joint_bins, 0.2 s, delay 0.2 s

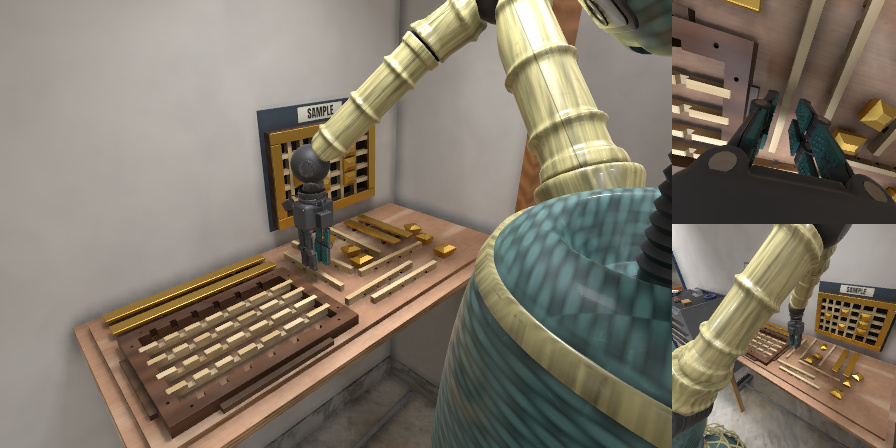R joints 151 30 10 117 -45 -46 43, 645 -316 66, -1 1 -100, -23 -97 -1, 26. Torso joints 511. Camera 96 335 533, 55 -73 -41, -81 -58 -3

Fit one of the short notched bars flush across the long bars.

128 128 128 128 128 129 128 59 128
